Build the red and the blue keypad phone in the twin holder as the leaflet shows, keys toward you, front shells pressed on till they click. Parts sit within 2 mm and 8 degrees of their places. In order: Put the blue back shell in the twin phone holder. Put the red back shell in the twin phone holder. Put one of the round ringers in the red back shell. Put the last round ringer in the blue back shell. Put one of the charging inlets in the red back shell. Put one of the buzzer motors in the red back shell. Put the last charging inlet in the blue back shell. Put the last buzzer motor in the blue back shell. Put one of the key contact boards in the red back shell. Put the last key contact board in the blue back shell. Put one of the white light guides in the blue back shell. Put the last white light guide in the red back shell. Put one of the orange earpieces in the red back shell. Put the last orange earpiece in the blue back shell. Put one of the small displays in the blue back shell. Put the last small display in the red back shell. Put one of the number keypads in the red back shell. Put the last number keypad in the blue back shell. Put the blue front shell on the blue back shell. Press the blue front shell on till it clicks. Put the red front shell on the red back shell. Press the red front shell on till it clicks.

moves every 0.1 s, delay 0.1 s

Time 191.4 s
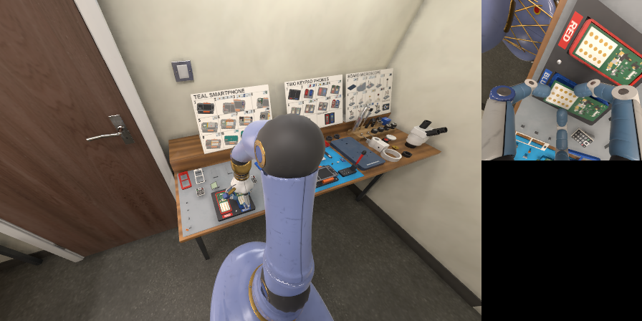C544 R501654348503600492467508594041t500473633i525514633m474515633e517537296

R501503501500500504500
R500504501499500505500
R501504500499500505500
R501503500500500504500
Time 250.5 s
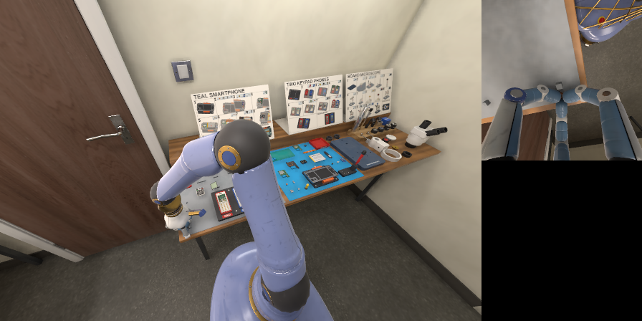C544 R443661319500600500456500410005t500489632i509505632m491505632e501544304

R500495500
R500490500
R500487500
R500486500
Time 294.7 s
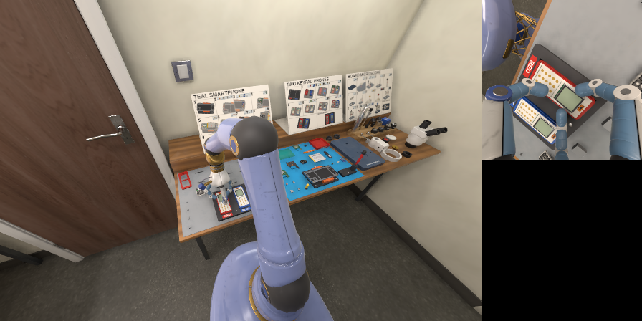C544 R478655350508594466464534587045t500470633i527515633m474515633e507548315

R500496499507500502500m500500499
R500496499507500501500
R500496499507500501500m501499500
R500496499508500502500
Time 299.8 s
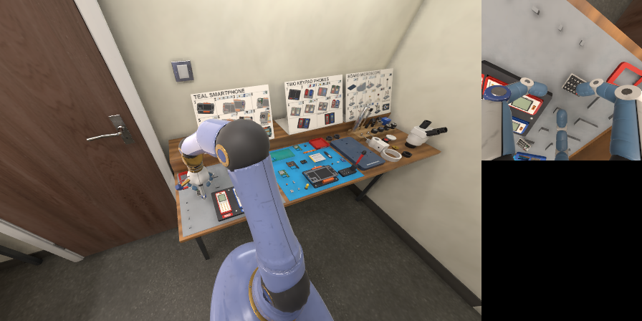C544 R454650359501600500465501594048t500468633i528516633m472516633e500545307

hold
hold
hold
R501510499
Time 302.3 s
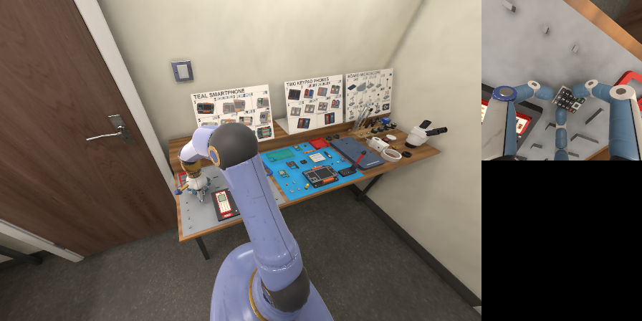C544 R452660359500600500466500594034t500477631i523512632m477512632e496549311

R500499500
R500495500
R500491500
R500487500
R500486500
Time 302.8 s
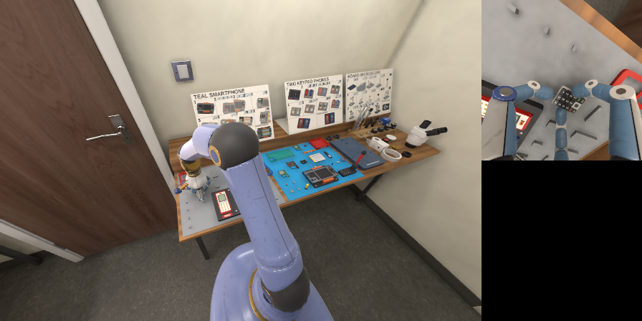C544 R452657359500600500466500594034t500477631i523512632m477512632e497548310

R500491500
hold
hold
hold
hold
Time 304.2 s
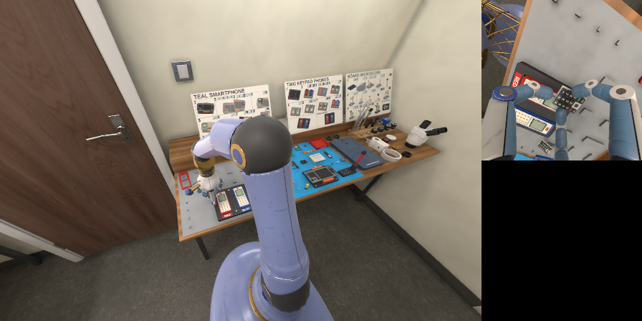C544 R470649347500600492467508594034t500477631i523512632m477512632e509539299

R527512482495500498500
R517511488497500499500
R508507495498500499500
Rt500501501i495499499m504499499
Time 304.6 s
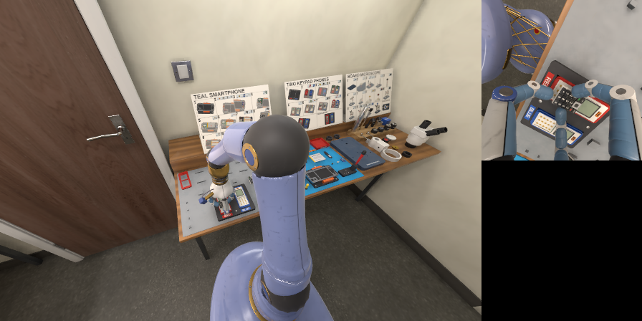C544 R482653339501599485467515593033t500477631i523512632m477512631e513538297

hold
Rt500501500i495499498
Rt500501500i495498498m505499499
Rt500498501i499501500m502501501
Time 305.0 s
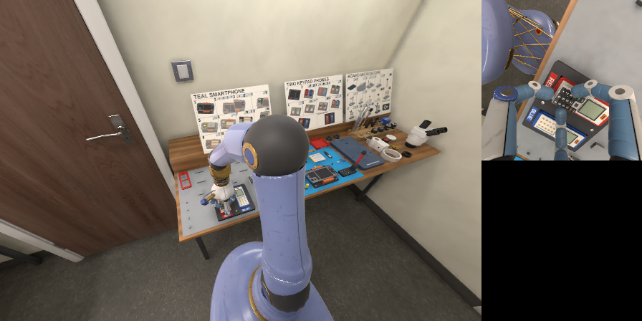C544 R482654339502599484467516593032t500478631i522511632m477511632e513538297

R500500500498500501500i498501500
R500501501495500502500
R501503502495501503500m503500500
R501505501495501503500
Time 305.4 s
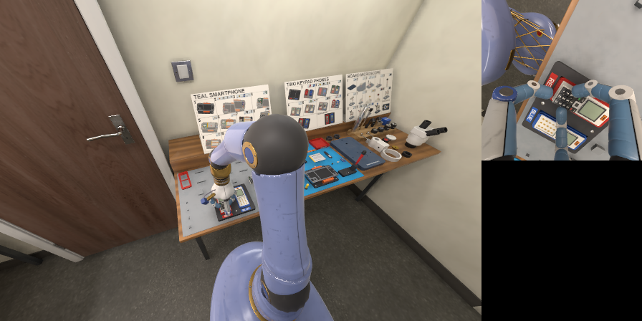C544 R482654339501598481467518593034t500477632i522512633m478512633e513538299

R501504500i497500499
R501502500499500500500m503500499
R501500500501500499500i496500499
R501501501502500499500m503500499
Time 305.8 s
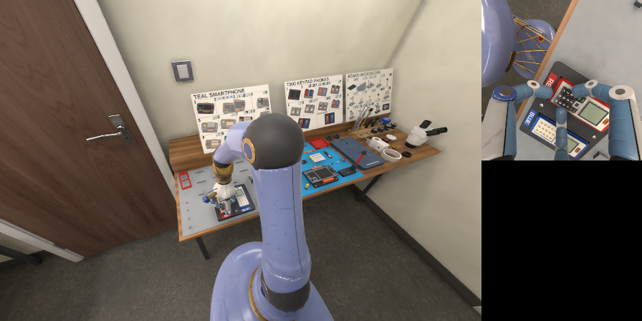C544 R483656339498597476467522592034t500476632i523513633m478512633e513540302

R500501501503500498500
R500501500503500497500i495500498
R499501500502499497500m504500499
R499500501m504500498
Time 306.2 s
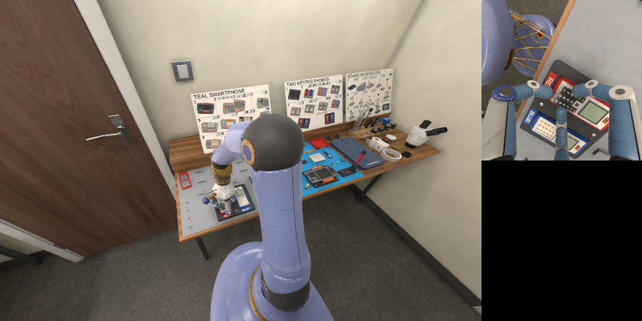C544 R483656339501598480468519593034t500476632i523513634m478512633e512539300

R500500501500500499500i494499497
R500500501
hold
Ri494500497
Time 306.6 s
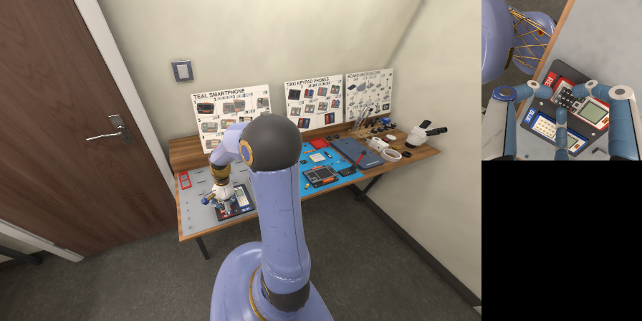C544 R483656339503598481468519593034t500476632i522512633m478512633e512539301

Rt500496500i496501497m502502498
Rt500492500i501504498m498504498
Rm497505498
Ri503505499m497505499
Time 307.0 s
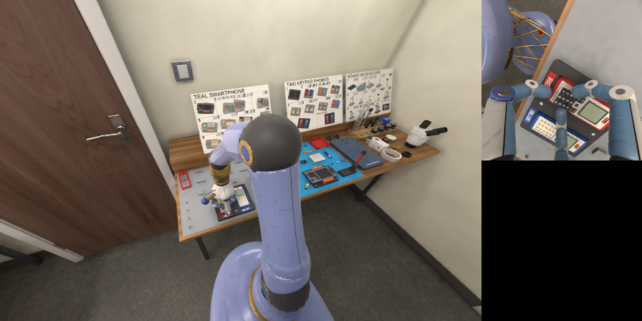C544 R483656339503598481468519593037t500472633i522513632m477513632e511539301

Ri503504500m497504500
Rm498500501
Ri502500501
R500498499502500500500i502498501m499498501
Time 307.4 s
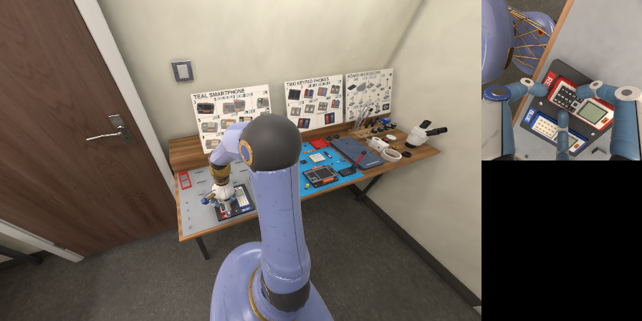C544 R483656340503598481468519593047t500468632i525518631m474518631e512539301

R500496499504500501500
R500495499506500501500i501499501
R500494499507500501500
R500493499508500501500
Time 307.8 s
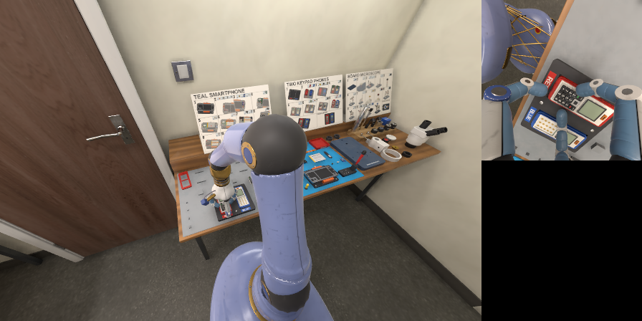C544 R483655339502599486468514594047t500468632i527516632m473516632e513538297

R500493499508500502500
R500494499507500501500
R500494500506500501500
hold
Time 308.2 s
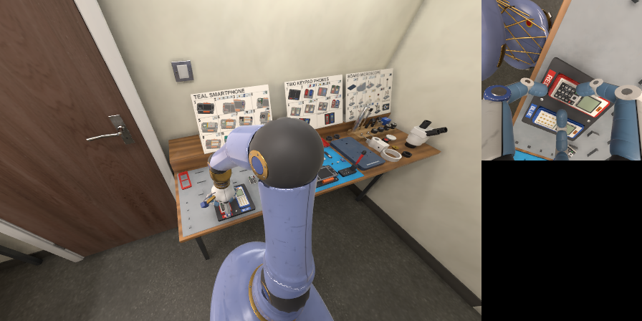C544 R482652339500600497468503595047t500468632i528516633m473516632e515535290

hold
R500500500
hold
R501499501
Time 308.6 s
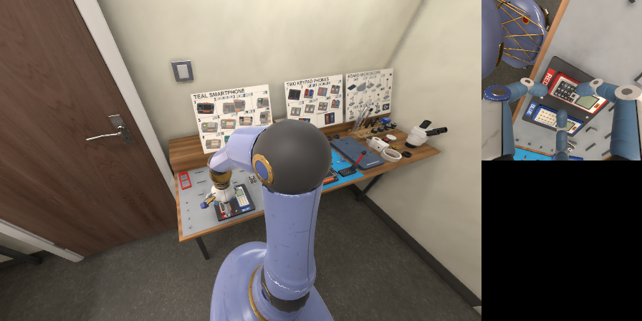C544 R483651340500600500468500595047t500468632i528516633m473516632e516535289

R507498508
R515496517
R524496528
R529496535
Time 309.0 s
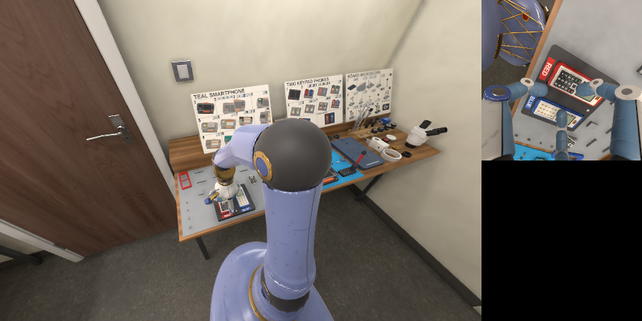C544 R487650344500600499468501595047t500468632i528516633m473516632e516535290

R532498538
R532499538501499499500
R532500538
R531500537
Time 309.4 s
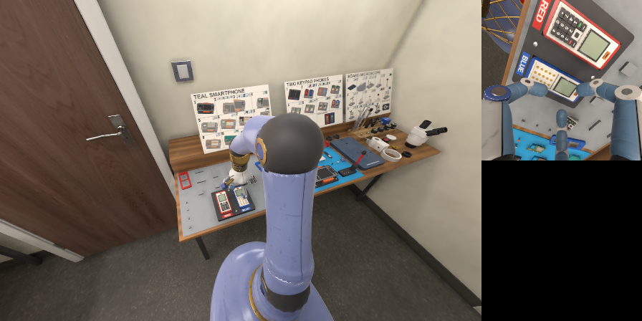C544 R500649360500600499467501594047t500468632i528516633m473516632e518537297

R531501537
R530502535
R523503527
R516503518
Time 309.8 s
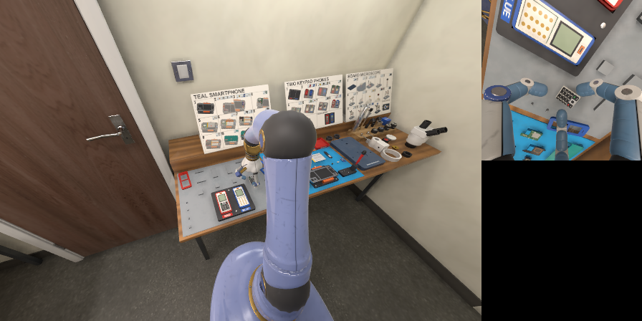C544 R512650376500600499467501594047t500468632i528516633m473516632e520541308

R508501510
hold
R500500500
hold
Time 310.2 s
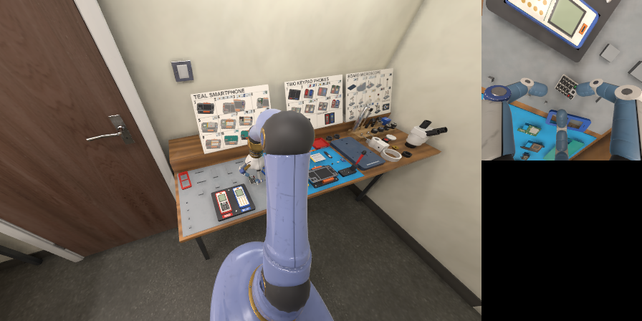C544 R515651379500600500467500594047t500468632i528516633m473516632e521543312

hold
R500503499502500502500
R500507499505500504500
R500512500507500504500
R499515499507500504500
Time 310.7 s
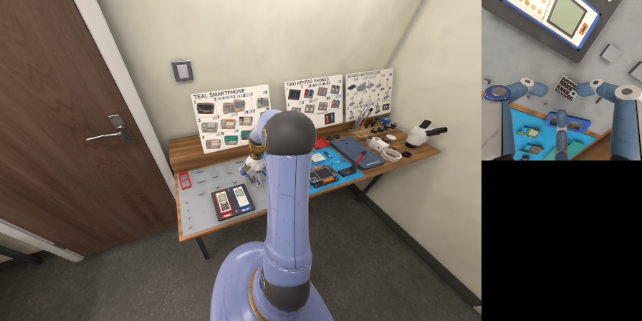C544 R515652379498600503467496594047t500468632i528516633m473516632e522543311

R499518499
R500517499502500502500
R500511500
hold
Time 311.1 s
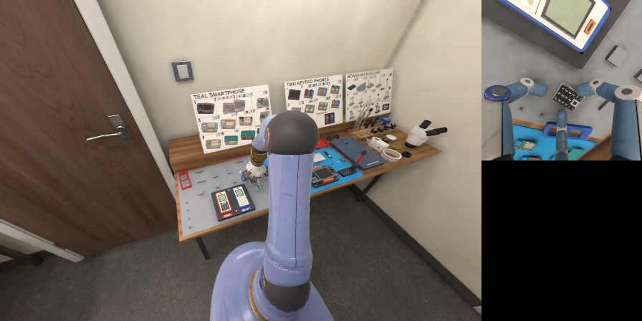C544 R515659379494599510467489594047t500468632i528516633m473516632e523544312

R500500500
hold
Rt500502500i498499500m502499500
Rt500504500i496498500m504498500
Ri496497500
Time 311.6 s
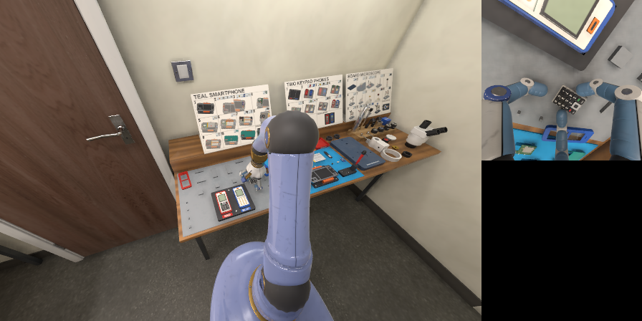C544 R515660379493599510467488594047t500468632i528516633m473516632e523544313

Ri496497500m504498500
Rt500501500i499500500m500500501
Rt500503499i497499498m502498499
Rt500504498i495498497m504498497
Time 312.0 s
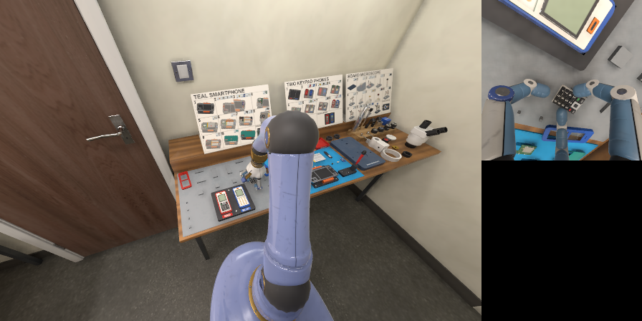C544 R515660379493599510467488594039t500472632i524513633m476514632e523544313

Rt500504499i496498498m504498498
Ri496498498
Rm504499499
hold
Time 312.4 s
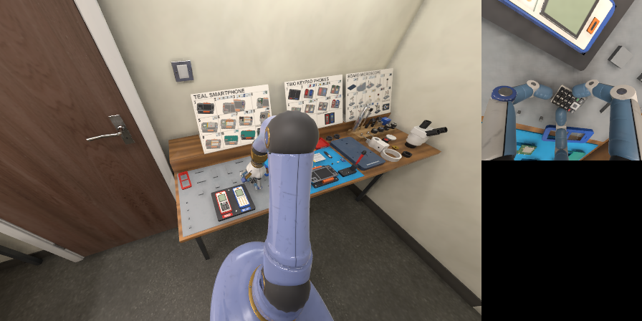C544 R515660379493599510467488594035t500476631i523512632m476512632e523544313

hold
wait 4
R500499500
R500495500499500499500
R500490500497500498500
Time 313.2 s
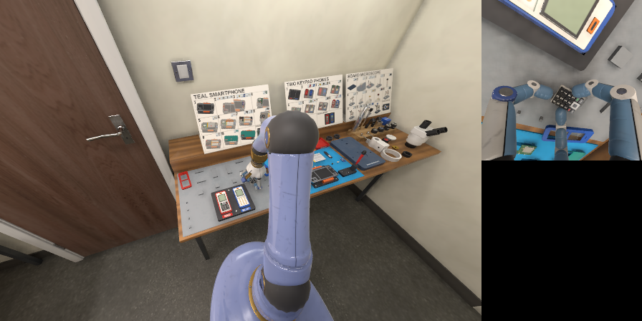C544 R515660379493599510467488594035t500477631i523512632m476512632e523544312

R500489501495500497500
R500491501495500496500
R500493501495500496500
R500494500495500497500
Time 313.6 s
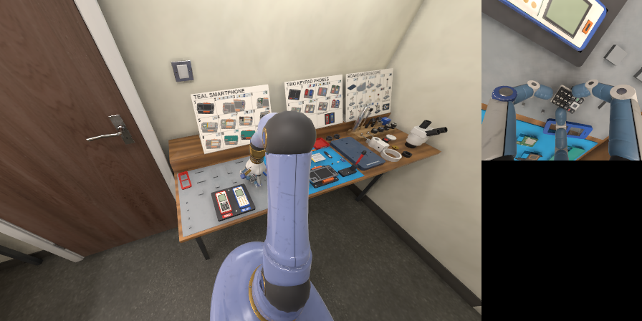C544 R515656379496600505467494594035t500477631i523512632m476512632e522544312

hold
R500499500
hold
hold
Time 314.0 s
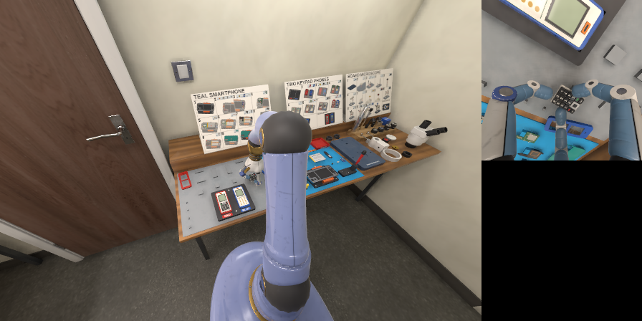C544 R515655379500600500467500594035t500477631i523512632m476512632e521544314

hold
hold
hold
hold
R499490497499500500500
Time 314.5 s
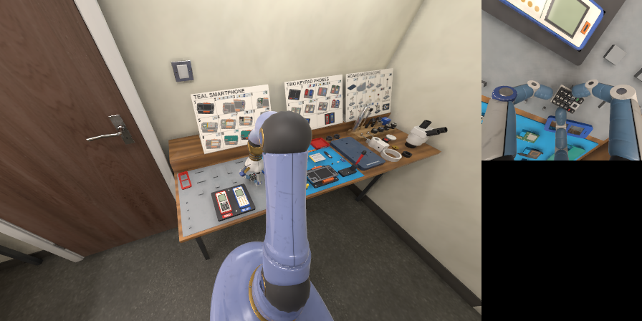C544 R515655379500600500467500594035t500477631i523512632m476512632e521544314

R496482491498500499500
R490484476495500498500
R484492463492501498500
R481497455490501498500
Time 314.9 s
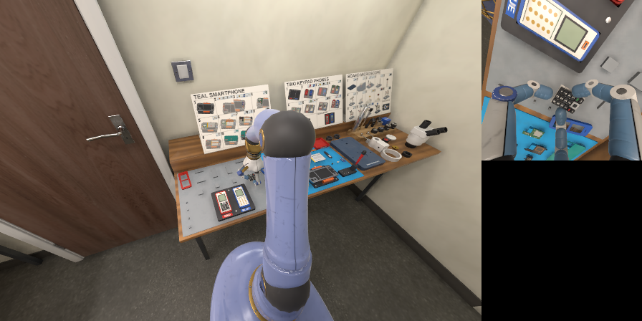C544 R512649372502600496467505594035t500477631i523512632m476512632e520542309

R481500453489501497500
R482505456490501497500
R483510461491501498500
R488512471493501499500
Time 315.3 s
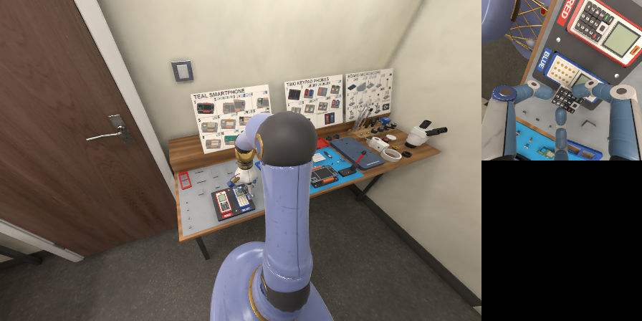C544 R505650353505598483469518593035t500477631i523512632m476512632e518539302

R492511481495500499500
R496507490
R499503497498500500500
R500500500
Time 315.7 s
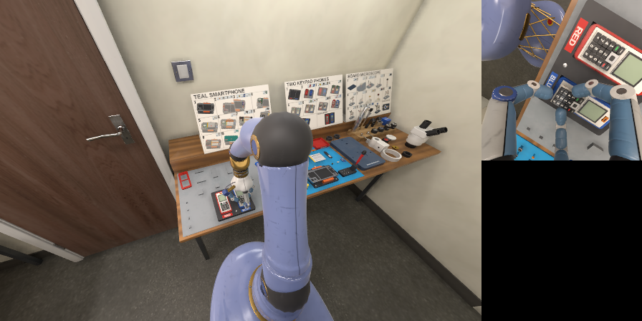C544 R502654346507597477469524592035t500477631i523512632m476512632e516539302

hold
hold
hold
R500501501499500500500
R500502501498499501500
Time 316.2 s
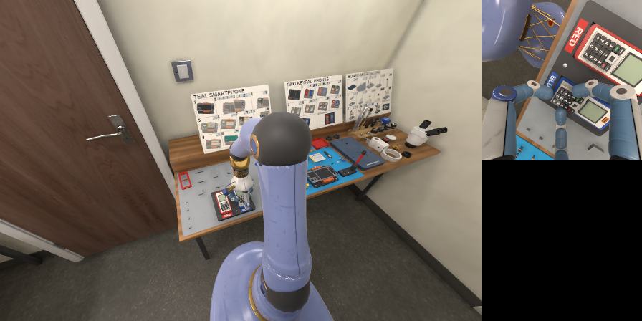C544 R502654346506597476469525592035t500477631i523512632m476512632e516540303

R500504501498499502500
R500505500498500502500
hold
R501501501
